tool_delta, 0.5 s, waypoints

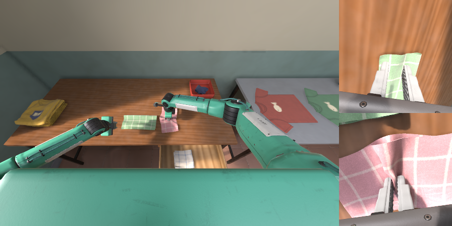R -6 740 476, 0 100 0, 3 0 100, 8. L -364 674 379, 0 85 53, 0 -53 85, 22. Base. Head 0 54. Camera 1538, 0 81 58, 100 0 0

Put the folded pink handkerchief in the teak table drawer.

R500500466500500500497 L500500500 B500500500
